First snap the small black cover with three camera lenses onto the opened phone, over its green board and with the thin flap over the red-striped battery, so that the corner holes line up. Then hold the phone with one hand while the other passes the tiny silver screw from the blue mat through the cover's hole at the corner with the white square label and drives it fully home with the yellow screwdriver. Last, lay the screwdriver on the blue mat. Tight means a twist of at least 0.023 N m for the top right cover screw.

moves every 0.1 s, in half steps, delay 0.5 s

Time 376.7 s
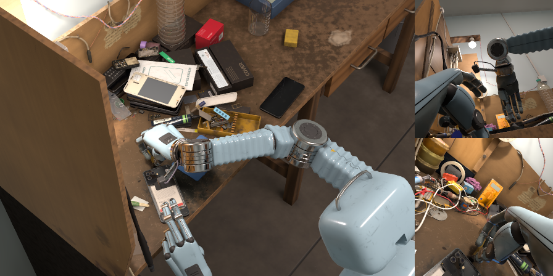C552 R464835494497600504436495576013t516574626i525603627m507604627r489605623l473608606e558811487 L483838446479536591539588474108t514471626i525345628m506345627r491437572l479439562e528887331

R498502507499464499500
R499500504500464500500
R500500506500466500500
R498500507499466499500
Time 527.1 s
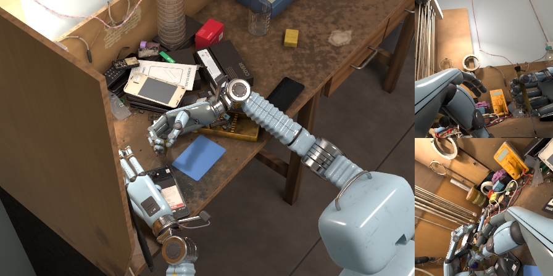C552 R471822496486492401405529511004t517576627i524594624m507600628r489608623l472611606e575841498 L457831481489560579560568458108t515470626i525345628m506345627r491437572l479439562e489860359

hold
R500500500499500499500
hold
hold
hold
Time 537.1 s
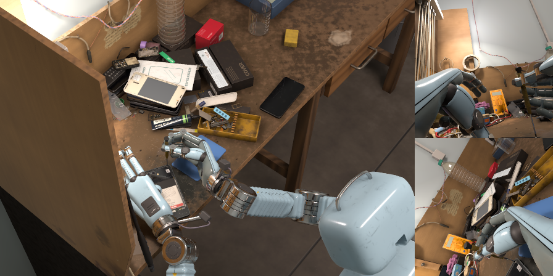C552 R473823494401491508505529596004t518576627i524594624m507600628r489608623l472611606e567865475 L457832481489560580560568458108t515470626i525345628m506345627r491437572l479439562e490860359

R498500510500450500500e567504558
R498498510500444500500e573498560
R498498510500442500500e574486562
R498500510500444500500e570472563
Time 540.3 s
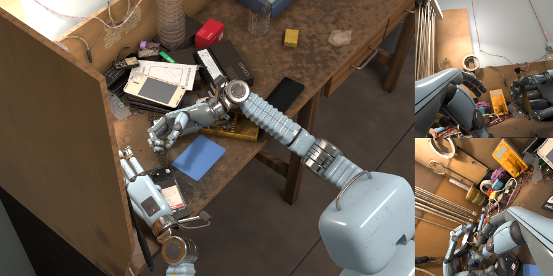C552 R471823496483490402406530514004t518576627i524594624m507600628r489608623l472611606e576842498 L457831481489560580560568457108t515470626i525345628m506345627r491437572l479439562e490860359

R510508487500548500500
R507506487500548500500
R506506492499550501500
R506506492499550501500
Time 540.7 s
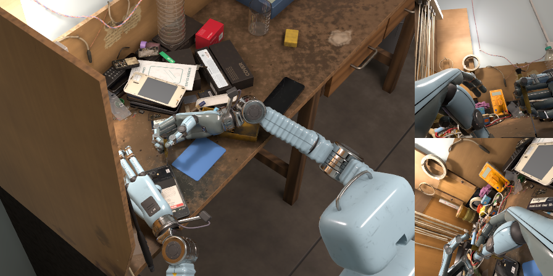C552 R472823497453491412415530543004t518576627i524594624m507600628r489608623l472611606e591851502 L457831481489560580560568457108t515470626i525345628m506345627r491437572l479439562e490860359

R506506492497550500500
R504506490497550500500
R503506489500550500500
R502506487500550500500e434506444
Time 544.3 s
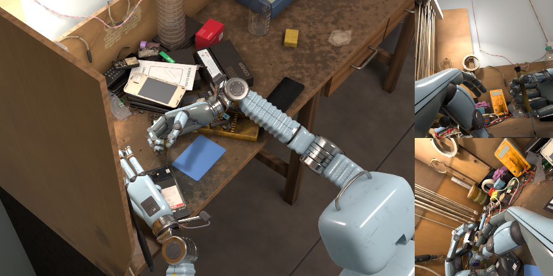C552 R471822495487490401405530510004t517576627i524594624m507600628r489608623l472611606e574839498 L457831481489560579560568457108t515470626i525345628m506345627r491437572l479439562e490860359

hold
R500506500499502499500
R501506501499510499500
R504506501500522500500
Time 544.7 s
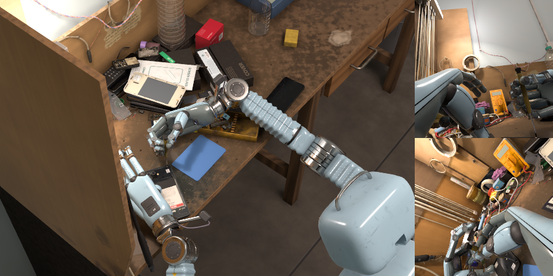C552 R472823496486490401405530510004t517576627i524594624m507600628r489608623l472611606e575840498 L457831481489560579560568457108t515470626i525345628m506345627r491437572l479439562e490860359

R507506502500536500500
R510506502500546497500
R511508497500550497500
R511508495500550500500
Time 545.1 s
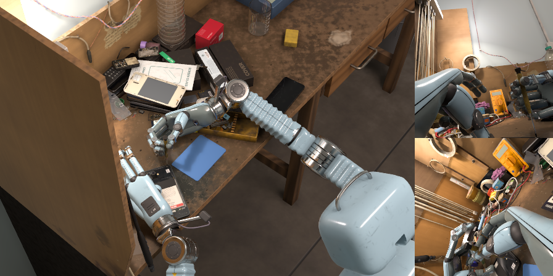C552 R471823496485490402405530511004t518576627i524594624m507600628r489608623l472611606e575840498 L457831481489560580560568457108t515470626i525345628m506345627r491437572l479439562e490860359

R511508492499546501500
R510508490500544500500
R507508490500546500500
R506508492497550500500
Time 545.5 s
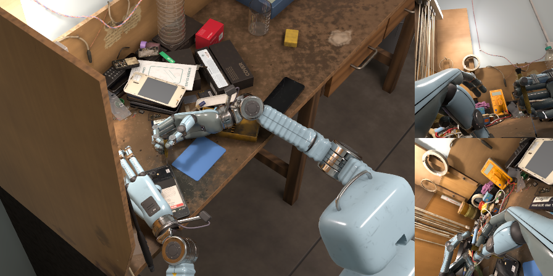C552 R472823496457491410413531538004t518576627i524594624m507600628r489608623l472611606e588849501 L457831481489560580560568457108t515470626i525345628m506345627r491437572l479439562e490860359

R504506493497552500500
R504506493500550500500
R503506492500550500500
R502506490497550500500
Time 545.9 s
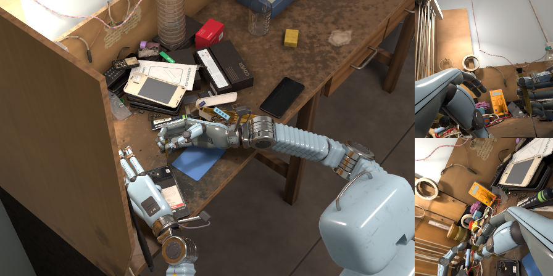C552 R473823496429491431431529567004t518576627i524594624m507600628r489608623l472611606e597853503 L457831481489560580560568457108t515470626i525345628m506345627r491437572l479439562e490860359

R502506487497550500500
R500506489499550501500e434498444
R499506490499542501500
R500506492499530499500e457498456
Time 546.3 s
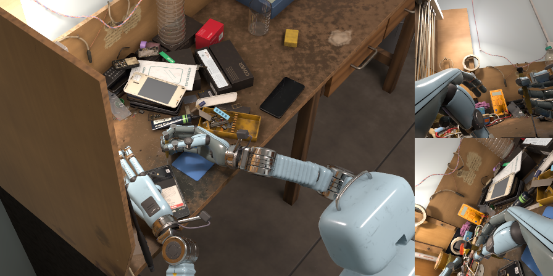C552 R473823496408490462461529587004t518576627i524594624m507600628r489608623l472611606e588864493 L457831481489560580560568458108t515470626i525345628m506345627r491437572l479439562e490860359

R500502494499518499500e472506463
R500500497
R500498500e496504487
R500496503500498500500
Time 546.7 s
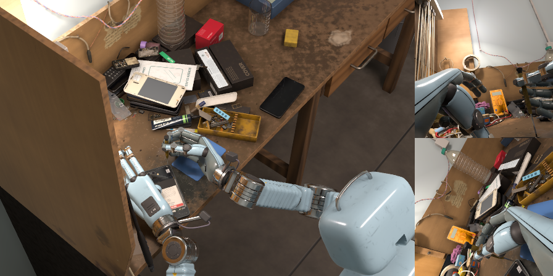C552 R473823495401489498494529595004t518576627i524594624m507600628r489608623l472611606e573866480 L457831481489560580560568458108t515470626i525345628m506345627r491437572l479439562e490860359

R497496503500488500500
R497496506500474500500
R497498508500460500500
R498500510500450500500e564506558
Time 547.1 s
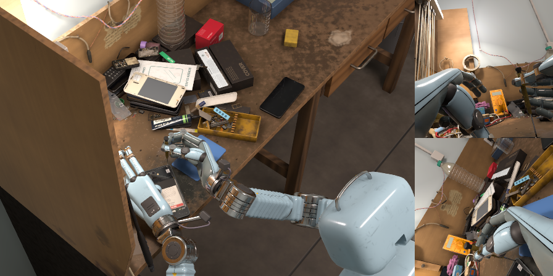C552 R473822494401490508505530595004t518576627i524594624m507600628r489608623l472611606e567866473 L457831481489560580560568458108t515470626i525345628m506345627r491437572l479439562e490860359

R498500510500446500500e571496568
R498498510500444500500e571486568
R498498510500442500500e570474566
R497498508500442500500e564458566
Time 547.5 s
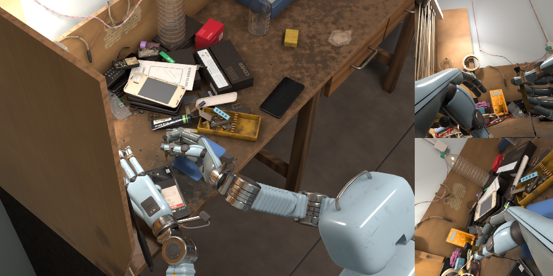C552 R472822495401490495492530595004t517576627i524594624m507600628r489608623l472611606e569867475 L457831481489560580560568457108t515470626i525345628m506345627r491437572l479439562e490860359

R497500508500444500500
R497500511500444500500e533446546
R496498513500446500500e501460524
R493496513501446501500e470468507
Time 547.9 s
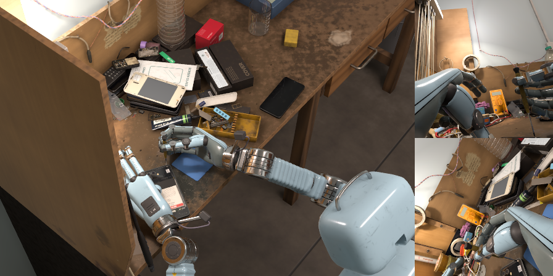C552 R472822495411490455455530584004t517576627i524594624m507600628r489608623l472611606e583867488 L457831481489560580560568457108t515470626i525345628m506345627r491437572l479439562e490860359

R490498507501444501500e445464495
R490496504501446501500e427450488
R493494501500454500500
R494496497500464500500
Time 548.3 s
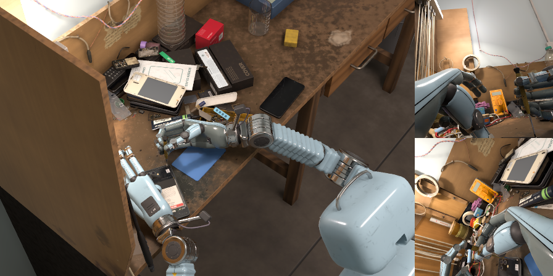C552 R472822495438490422424531557004t517576627i524594624m507600628r489608623l472611606e594857500 L457831481489560579560568457108t515470626i525345628m506345627r491437572l479439562e490860359

R496500499501482501500
hold
R501502501501500499500
hold
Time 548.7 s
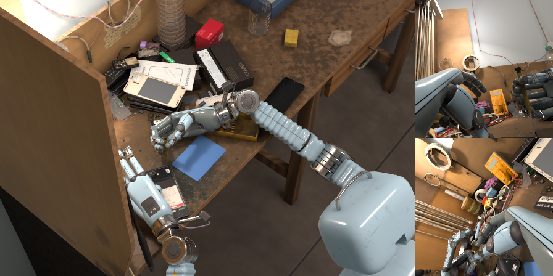C552 R471822496474489404407530522004t517576627i524594624m507600628r489608623l472611606e583848499 L457831481489560579560568457108t515470626i525345628m506345627r491437572l479439562e490860359

hold
R499500501
R497498500499500499500
R497500500
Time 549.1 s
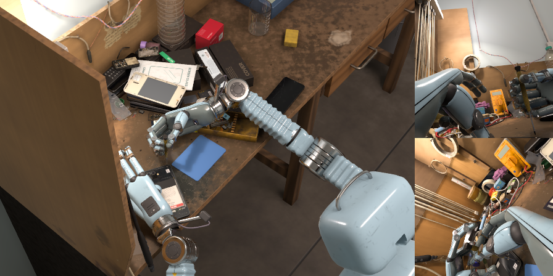C552 R472822495487489401405530510004t517576627i524594624m507600628r489608623l472611606e574840497 L457832481489560579560568458108t515470626i525345628m506345627r491437572l479439562e490860359

hold
hold
hold
hold
R501498499
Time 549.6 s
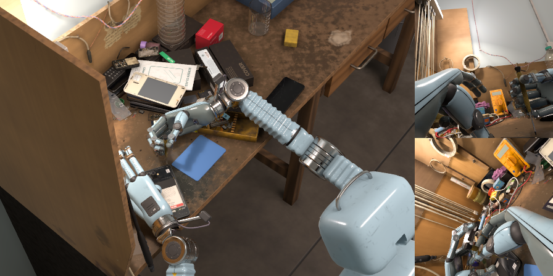C552 R471822496487489401405531510004t517576627i524594624m507600628r489608623l472611606e574840497 L457832481489560579560568457108t515470626i525345628m506345627r491437572l479439562e490860359

hold
hold
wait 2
R499504499
R499506499
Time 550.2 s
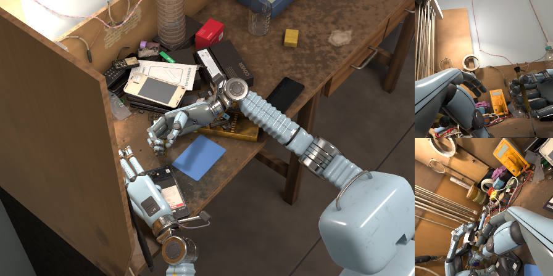C552 R471822495487489401405531510004t517576627i524594624m507600628r489608623l472611606e574840497 L457832481489560579560568457108t515470626i525345628m506345627r491437572l479439562e490860359

R499506499
R501504499
R501504499
R501506501500502500500
R501506501500512500500
R503506503500522500500
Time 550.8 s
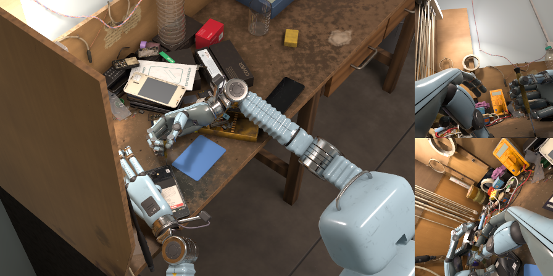C552 R471823495487489401405531510004t517576627i524594624m507600628r489608623l472611606e574840497 L457832481489560579560568457108t515470626i525345628m506345627r491437572l479439562e490860359

R507506502499536499500
R510508502500546497500
R513506499501550499500
R510508496500550500500
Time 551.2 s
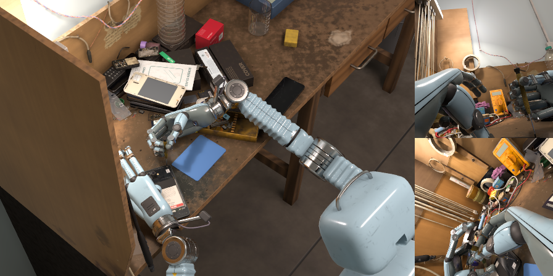C552 R471823495486489402405530510004t518576627i524594624m507600628r489608623l472611606e574841497 L457832481489560579560568457108t515470626i525345628m506345627r491437572l479439562e490860359

R510508493499548501500
R510508490500546500500
R509508489499548499500
R506506492499550499500
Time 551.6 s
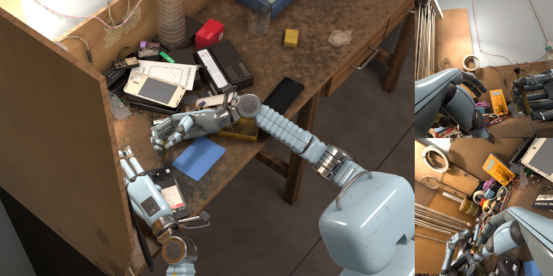C552 R471823496462489408411531534004t518576627i524594624m507600628r489608623l472611606e586851500 L457832481489560580560568457108t515470626i525345628m506345627r491437572l479439562e490860359

R504506493500550500500
R504506493499550501500
R503506492497550500500
R502506490497552500500
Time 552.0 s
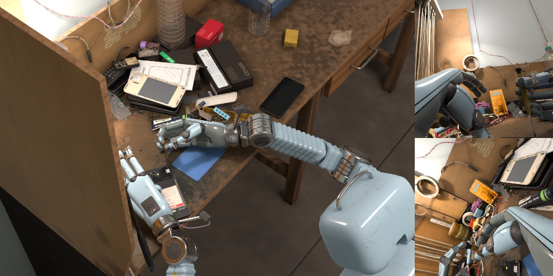C552 R472823495431490428429530564004t518576627i524594624m507600628r489608623l472611606e595856501 L457831481489560580560568457108t515470626i525345628m506345627r491437572l479439562e490860359

R502506487500552500500e436508442
R502506487500548500500e439496448
R500506492497540500500e450492454
R499506493499530499500
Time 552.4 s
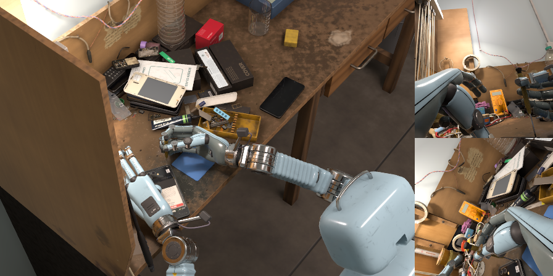C552 R473823495410489459457530585004t518576627i524594624m507600628r489608623l472611606e586866489 L457832481489560580560568458108t515470626i525345628m506345627r491437572l479439562e490860359

R499502496500516500500
R500500497
R500498500
R500494500499498499500
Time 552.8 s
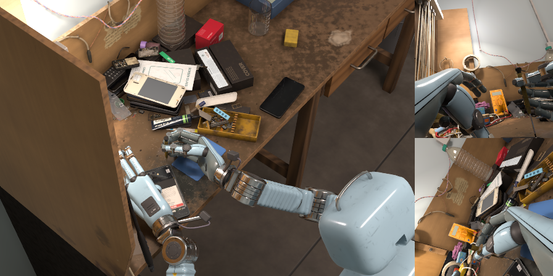C552 R473823495401489495491530595004t518576627i524594624m507600628r489608623l472611606e572868477 L457832481489560580560568458108t515470626i525345628m506345627r491437572l479439562e490860359

R497494503500488500500
R496496507500474500500
R498500510500458500500e552510547
R498500510500448500500e566504562
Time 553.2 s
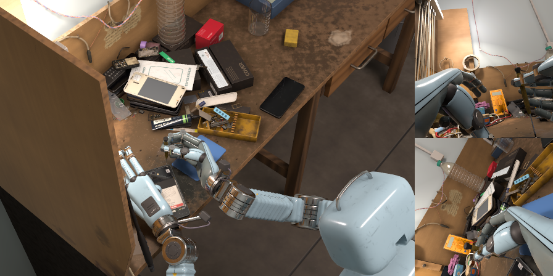C552 R473823494401488508504530595004t518576627i524594624m507600628r489608623l472611606e567867472 L457832481489560580560568458108t515470626i525345628m506345627r491437572l479439562e490860359

R498500510500444500500e571496565
R498500510501444501500e571484565
R498500510503444500500
R497498508501444499500
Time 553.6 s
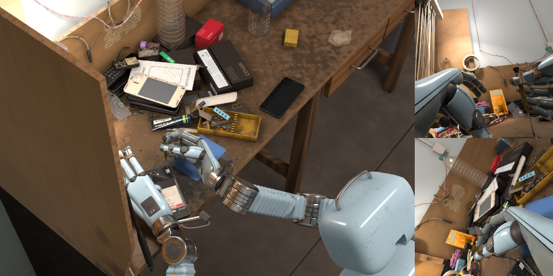C552 R472822494401489498495531595004t517576627i524594624m507600628r489608623l472611606e569867475 L457832481489560580560568457108t515470626i525345628m506345627r491437572l479439562e490860359

R497498508500444500500
R497498511500444500500e532444547
R494498514500444500500e498458524
R493498513500446500500e467468504
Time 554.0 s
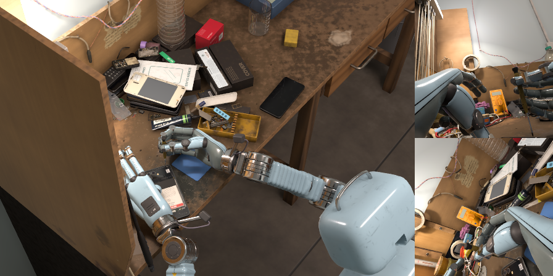C552 R471822494409489459458531585004t517576627i524594624m507600628r489608623l472611606e584866488 L457831481489560579560568457108t515470626i525345628m506345627r491437572l479439562e490860359

R491496508500446500500e444466493
R491496503501446501500
R492498500501454501500
R494494500501466501500
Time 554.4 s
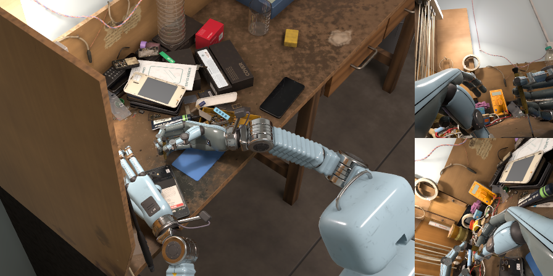C552 R471822494434489425426531560004t517576627i524594624m507600628r489608623l472611606e594856500 L457831481489560579560568457108t515470626i525345628m506345627r491437572l479439562e490860359

R497498500500482500500
R500502500
hold
R500502500
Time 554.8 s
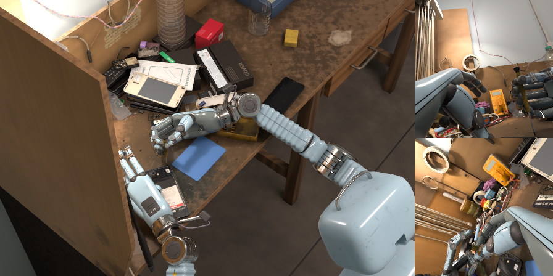C552 R471822495471489405408531525004t517576627i524594624m507600628r489608623l472611606e582848499 L457832481489560579560568457108t515470626i525345628m506345627r491437572l479439562e489860359

hold
hold
R500498503
R500498506
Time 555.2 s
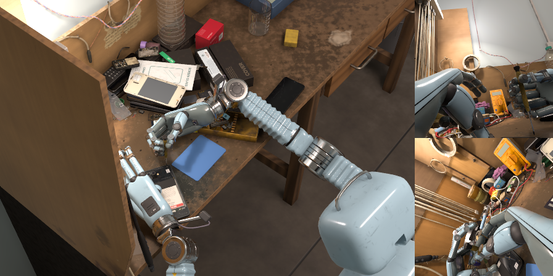C552 R471822495487488402405530509004t517576627i524594624m507600628r489608623l472611606e574840497 L457832481489560579560568458108t515470626i525345628m506345627r491437572l479439562e490860359

R500500503
hold
R500502500
hold
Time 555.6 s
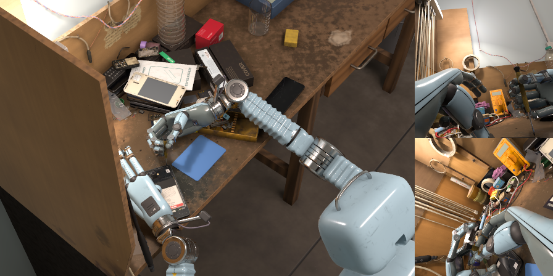C552 R471822495486488402405531509004t517576627i524594624m507600628r489608623l472611606e574841497 L457832481489560579560568457108t515470626i525345628m506345627r491437572l479439562e490860359

R500500500499500499500
hold
hold
R501496499
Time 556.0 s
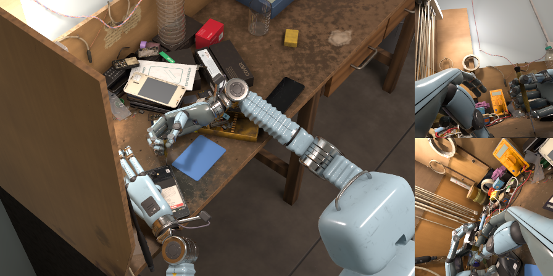C552 R471822496486488402405531510004t517576627i524594624m507600628r489608623l472611606e574840497 L457832481489560579560568457108t515470626i525345628m506345627r491437572l479439562e489860359

hold
R501498499
R501502499
hold
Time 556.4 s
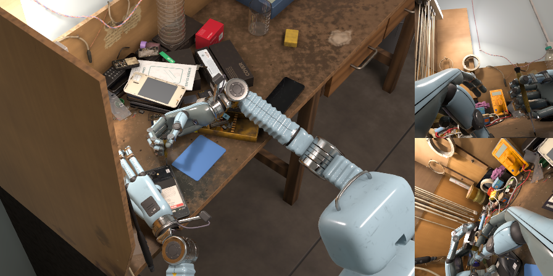C552 R471822496486488402405531509004t517576627i524594624m507600628r489608623l472611606e574840497 L457831481489560579560568457108t515470626i525345628m506345627r491437572l479439562e489860359

R500500500
hold
hold
R500502500
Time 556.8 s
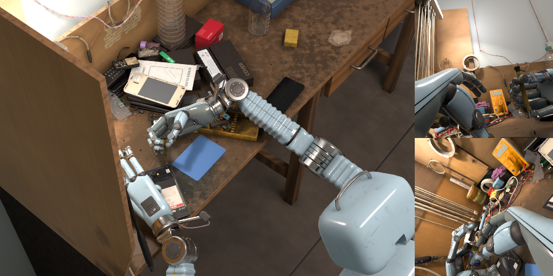C552 R471822495486488402405531509004t517576627i524594624m507600628r489608623l472611606e574840498 L457831481489560579560568457108t515470626i525345628m506345627r491437572l479439562e489860359

R500504500
R500504500
R500504500
R500504500
R500504500500502500500
R501504501500510500500
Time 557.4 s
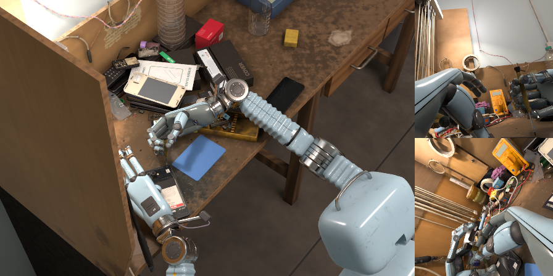C552 R471822495486488402405531509004t517576627i524594624m507600628r489608623l472611606e574840497 L457831481489560579560568457108t515470626i525345628m506345627r491437572l479439562e489860359

R504504501501522499500
R507504502501536499500
R510506499500546500500
R511506497500550500500
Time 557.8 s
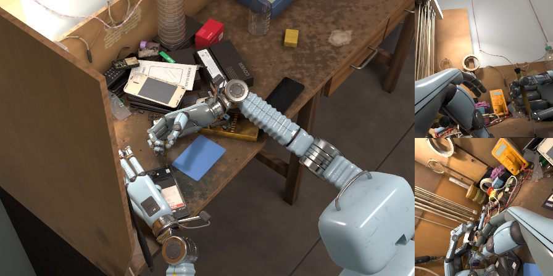C552 R471823495486488402405531509004t517576627i524594624m507600628r489608623l472611606e574841497 L457831481489560579560568457108t515470626i525345628m506345627r491437572l479439562e490860359

R511506495499548499500
R511506492499548499500
R509506489500548500500
R509506489500548500500
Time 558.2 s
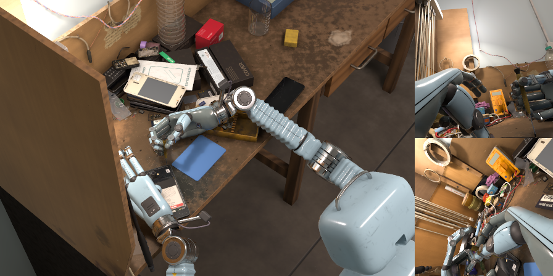C552 R471823496470489405408531525004t518576627i524594624m507600628r489608623l472611606e582848499 L457832481489560580560568457108t515470626i525345628m506345627r491437572l479439562e490860359

R506506492499548501500
R504506493499550501500
R506506492497550500500
R504506490497550500500
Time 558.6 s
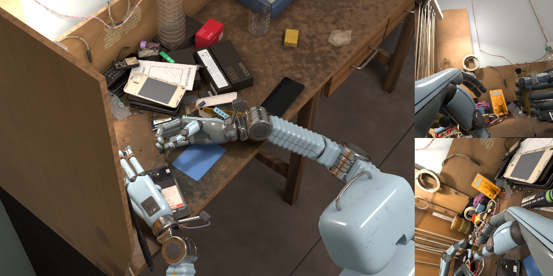C552 R472823496437489423424531557004t518576627i524594624m507600628r489608623l472611606e595853503 L457831481489560580560568457108t515470626i525345628m506345627r491437572l479439562e490860359

R502504490500552500500
R500504489500552500500e434506441
R500506489497548500500e439496445
R500504489497540500500e450492454
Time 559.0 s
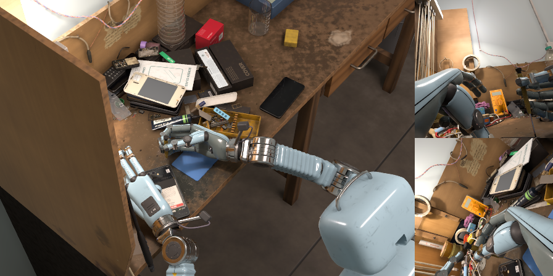C552 R472823495414489450449530581004t518576627i524594624m507600628r489608623l472611606e589864494 L457831481489560580560568458108t515470626i525345628m506345627r491437572l479439562e490860359

R500504492500530500500
R500502494500516500500
R500498497
R500496500
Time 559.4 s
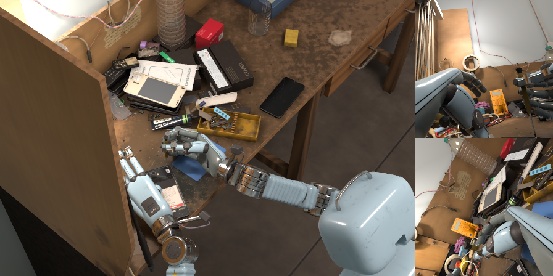C552 R473823495402488486483530594004t518576627i524594624m507600628r489608623l472611606e576868481 L457831481489560580560568458108t515470626i525345628m506345627r491437572l479439562e490860359

R499494501500498500500
R497494503500486500500
R497496506500474500500
R497500508500460500500e550508546
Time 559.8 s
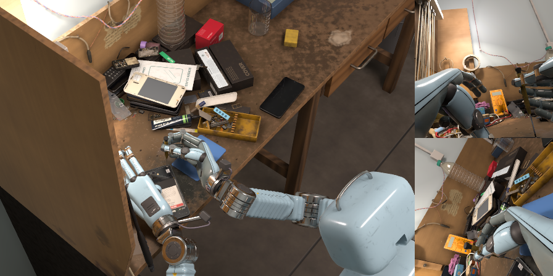C552 R473823494401488508504530595004t518576627i524594624m507600628r489608623l472611606e567866473 L457832481489560580560568458108t515470626i525345628m506345627r491437572l479439562e490860359

R498500510500448500500
R500500511500444500500
R498498510500444500500
R498498510501444499500e570468569
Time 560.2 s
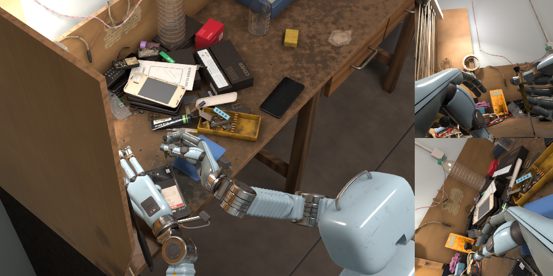C552 R472822494401488504500531595004t517576627i524594624m507600628r489608623l472611606e568866475 L457832481489560580560568458108t515470626i525345628m506345627r491437572l479439562e490860359

R497500508501442499500e565452570
R497500508500444500500e556440563
R497498511500446500500e533444546
R496498513500448500500e500460523
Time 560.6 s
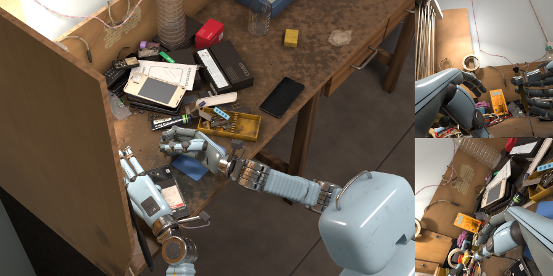C552 R472822495406488469467531589004t517576627i524594624m507600628r489608623l472611606e580867485 L457831481489560579560568457108t515470626i525345628m506345627r491437572l479439562e490860359

R491498511500446500500e470470504
R490496507500444500500e442468492
R493494504501446501500e427456485
R493496501501454501500e428448483
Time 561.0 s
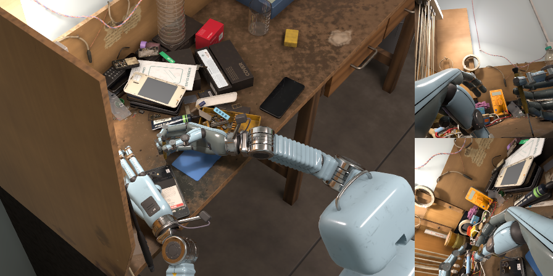C552 R471822494427489433433531567004t517576627i524594624m507600628r489608623l472611606e593858499 L457831481489560579560568457108t515470626i525345628m506345627r491437572l479439562e490860359

R493496498501464501500
R496500499500480500500
R499502499
hold
